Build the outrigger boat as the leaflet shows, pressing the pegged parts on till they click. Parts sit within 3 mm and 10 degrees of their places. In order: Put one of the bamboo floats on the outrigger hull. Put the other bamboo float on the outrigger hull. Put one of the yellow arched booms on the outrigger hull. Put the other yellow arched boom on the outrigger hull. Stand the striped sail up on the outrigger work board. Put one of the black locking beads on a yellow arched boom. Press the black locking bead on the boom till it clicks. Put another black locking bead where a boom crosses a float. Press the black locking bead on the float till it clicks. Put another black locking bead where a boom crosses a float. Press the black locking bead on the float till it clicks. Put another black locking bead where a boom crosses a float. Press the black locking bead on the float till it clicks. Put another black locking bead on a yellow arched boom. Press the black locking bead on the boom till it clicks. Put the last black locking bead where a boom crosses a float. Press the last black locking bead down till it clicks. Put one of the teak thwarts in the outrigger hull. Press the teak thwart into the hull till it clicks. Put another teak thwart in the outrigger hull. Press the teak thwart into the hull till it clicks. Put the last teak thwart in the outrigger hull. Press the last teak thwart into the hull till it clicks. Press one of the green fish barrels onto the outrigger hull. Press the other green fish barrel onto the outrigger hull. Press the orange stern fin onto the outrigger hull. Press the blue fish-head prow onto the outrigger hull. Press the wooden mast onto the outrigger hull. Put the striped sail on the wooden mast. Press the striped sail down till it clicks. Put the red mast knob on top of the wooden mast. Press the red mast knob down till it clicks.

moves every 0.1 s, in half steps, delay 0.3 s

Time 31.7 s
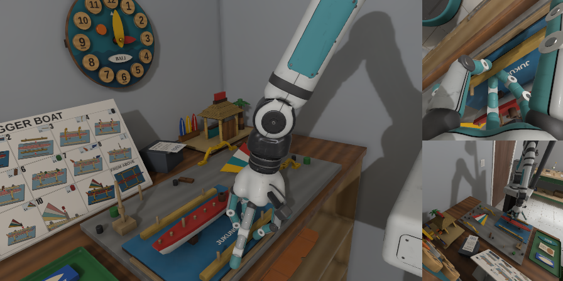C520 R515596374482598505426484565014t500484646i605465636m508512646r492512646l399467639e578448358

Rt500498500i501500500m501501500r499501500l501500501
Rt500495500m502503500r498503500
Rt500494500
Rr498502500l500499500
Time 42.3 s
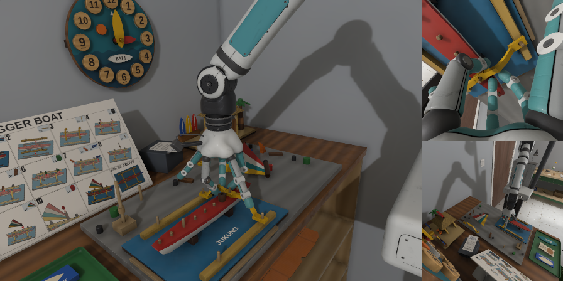C520 R501585402498600499567502574025t500481646i608465634m511515647r486519646l393466635e570454370

R503494500r496505501
R502480503t500497500m502503500r496505501l497499497
R502460509500496500500r500500501
R501452532500484500500r503497499
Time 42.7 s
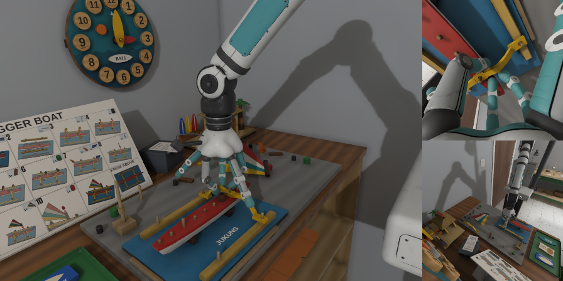C520 R501585402499600499567502574026t500480646i612464630m511516647r486519647l390464632e570454370

R498460567500470500500r504495499
R496474594500458500500
R496488604500450500500
R495496606501444502500
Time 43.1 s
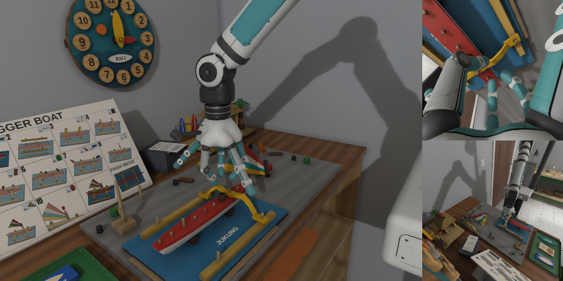C520 R501578405498600499563502577033t500477646i612464629m513519647r484522648l388464630e573452369

R495500606503438500500
R497498605503436500500
R497498602503436500500
R496498604503436500500
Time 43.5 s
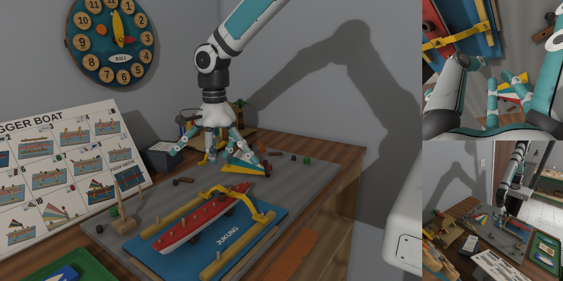C520 R499575427499600498531502595030t500477646i612464629m513519647r487519647l389464630e570456378

R494498605502436499500
R495498606502438499500
R498500607503440500500
R497504602501446502500
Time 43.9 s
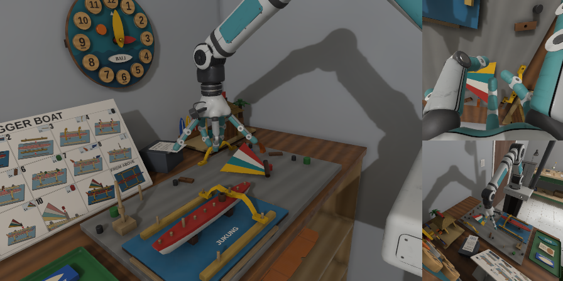C520 R498575450499600499483501599030t500477646i612464629m513519647r487519646l389464631e565465390

R496512598501454502500
R497526575503464500500
R500536543503478500500
R499530516501488502500
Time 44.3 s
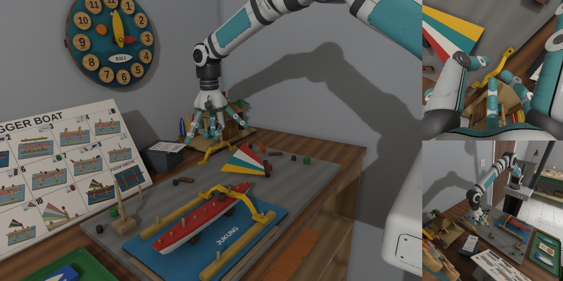C520 R497575473500600499442501581030t500477646i612464629m513519647r487519646l389464631e561478403

hold
hold
hold
hold
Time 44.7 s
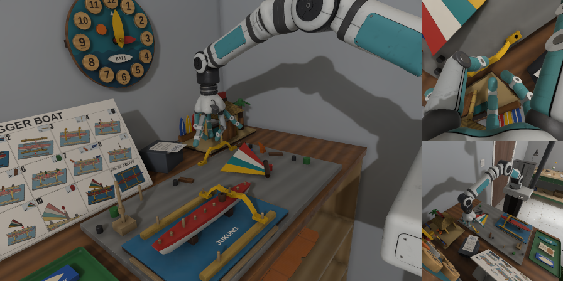C520 R496582484500600499427500569030t500477646i612464629m513519647r487519647l389464631e559489410

R502500499
hold
hold
hold
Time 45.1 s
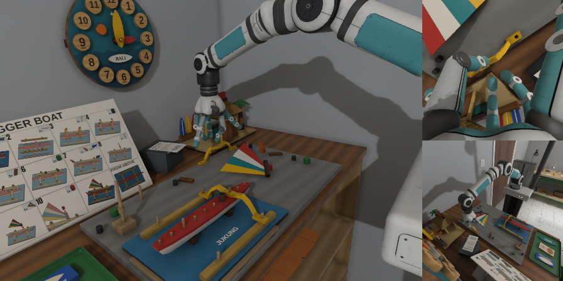C520 R496583484500600500427500568030t500477646i612464629m513519647r487519647l389464631e559489410

R502516496
R502536496
R502542499
R501532502
R502518499
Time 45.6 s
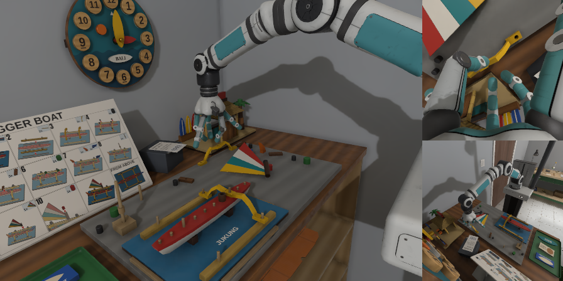C520 R496584484500600500427500568030t500477646i612464629m513519647r487519647l389464631e559489410

hold
hold
hold
R503498500t500501500m499498500r501499500
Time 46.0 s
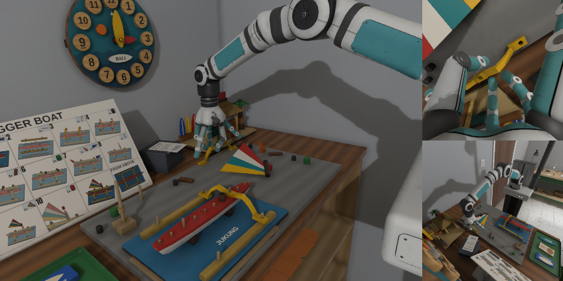C520 R496592484500600500427500568030t500477646i612464629m513519647r487519647l389464631e558492411

Rt500505500m497496500r503496500
hold
Rt500505500m497496500r503496500
Rt500505500m497496500r503496500
Rt500505500m497496500r503496500
Rt500505500m497495500r503496500
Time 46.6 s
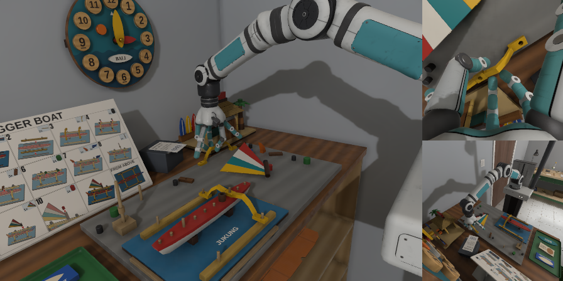C520 R496592484500600500427500568023t500481647i612464629m511516647r489516647l389464631e558492411

Rt500505500m497495500r503495500
Rt500505500m497495500r503495500
Rt500501499m499498499r501498499
Rt500506496i498500502m496494496r504495496l500500499
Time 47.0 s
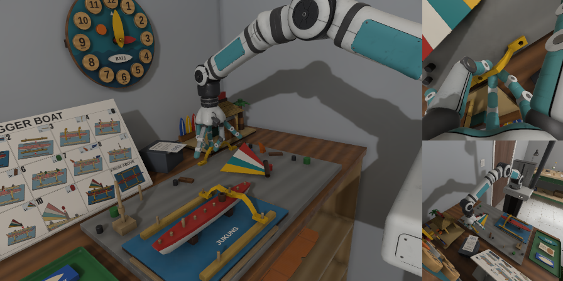C520 R496592484500600500427500568012t500486647i612464629m508512647r492512647l389464631e558492411

Rt500512492i494502505m493490492r506491493l503501502
R502496499t500516490m491488491r508489491l506502505
R502486499i494502505l506502505
R502474499500502500500i494502505r507490493l504501503
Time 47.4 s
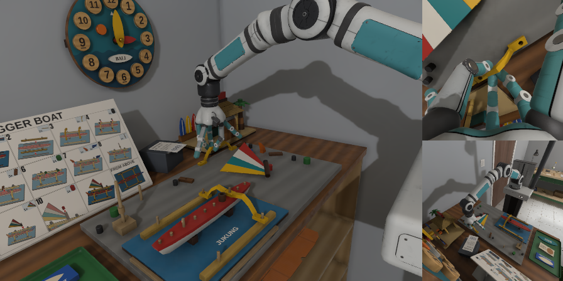C520 R496592484500600500427500568009t500487647i612464630m507510648r493510647l389464631e558492411

R501452494500508500500i494502505m493489492l502501502
R501430484500514500500i494502504l501500501
R497418467500522500500i494502504
R493418445500528500500i495502503l501500500
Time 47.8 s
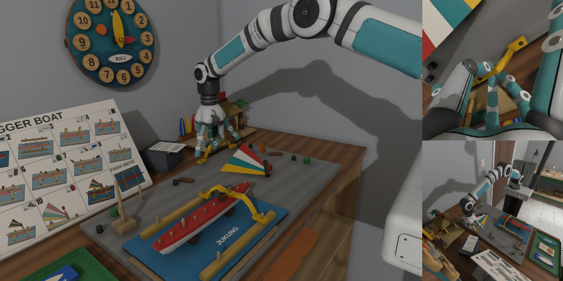C520 R496589484500600500428500569007t500488646i605466635m506509647r494509646l398467639e558491411

R488432424500532500500i494502504
R486454408500536500500
R484476399499538498500
R484488396499540498500
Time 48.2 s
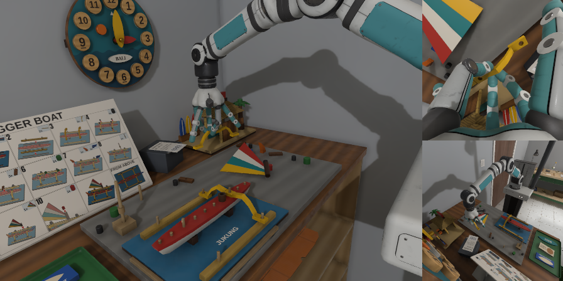C520 R494573477500600500439500579007t500488646i598468641m506509646r493509646l401468640e560480404

R483496395500542500500
R483498395498542501500
R483498395498542501500
R484498396498544501500
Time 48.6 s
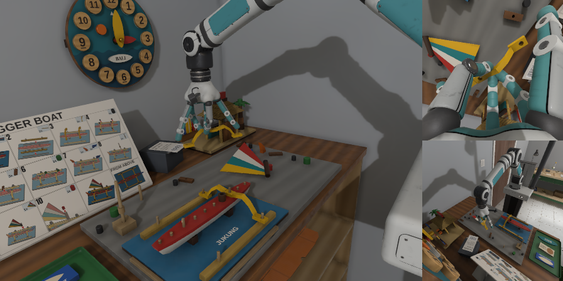C520 R491567456500600501464500593007t500488646i594470644m506509646r493509646l405469643e562468392

R486498395500546500500
R484498396500546500500
R483498395498544501500
R483498395498542501500
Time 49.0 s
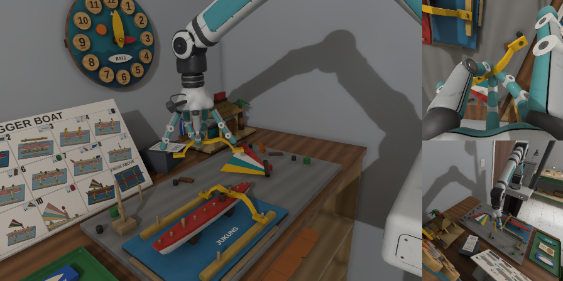C520 R486567432500600501496499600007t500488646i594470644m506509646r493509646l405469643e564461381

R486498395497540500500
R486498395497538500500
R484502396498536501500
R483510398500534500500
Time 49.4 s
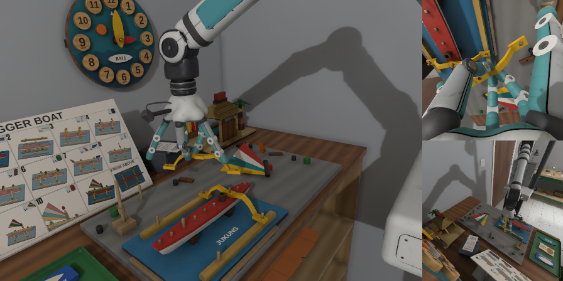C520 R482567409500600501530499595007t500488646i594470644m506509646r493509646l405469643e565457371

R486522405500530500500
R489536418498526501500t500515491m494488493r506489493
R493542448498518501500
R499540476498510501500
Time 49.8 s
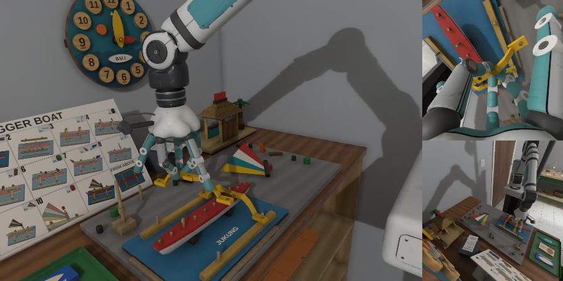C520 R478568386500600501555499584007t500488646i594470644m506509646r493509646l405469643e564455363

R502522493498506501500
hold
R503498500
hold
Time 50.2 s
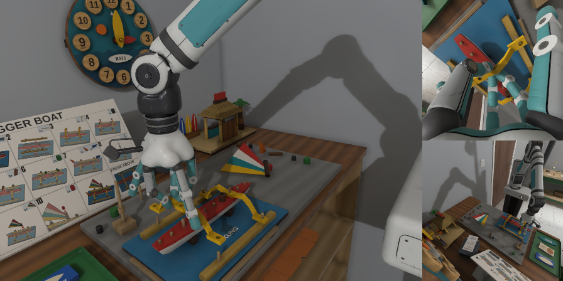C520 R476577374500600500566500575007t500488646i594470644m507509647r493509646l405469643e560458359

hold
hold
hold
R504496502
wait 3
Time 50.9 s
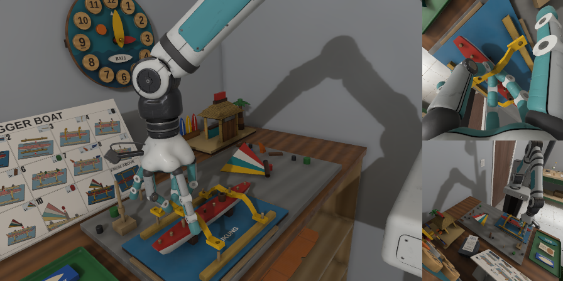C520 R476578374500600500567500574007t500488646i594470644m507509647r493509646l405469643e559458359

R503504500501500502500
R503510500502500503500
R503514500
R503514500
R503516500
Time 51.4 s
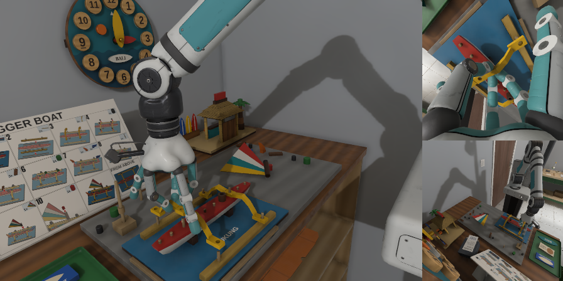C520 R476578374500600500567500574007t500488646i594470644m507509647r493509646l405469643e560458359

R503516500
R503516500
R503516500
R504510499501500502500
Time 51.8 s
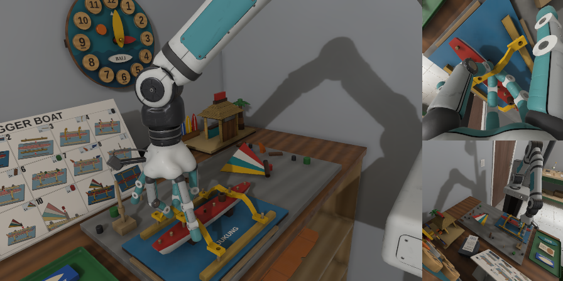C520 R476582374499600501567500574007t500488646i594470644m507509647r493509646l405469643e558459359

hold
Rm494487492r505489494
hold
Rt500512493m495490494r504492495l496499498
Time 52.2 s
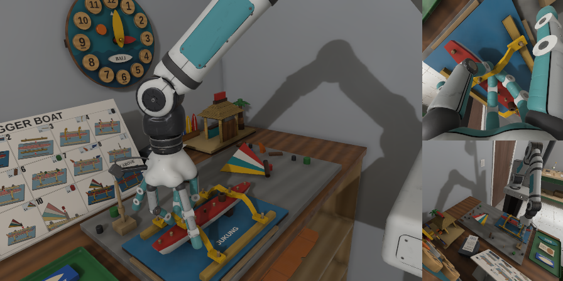C520 R476585374499600501567500574007t500488646i594470644m507509647r493509646l405469643e557460360

Rt500504498m498497498r501497498l499500499
Rt500499500m500501500r500501500l501500500
Rl501500501
Rm501501500r499501500
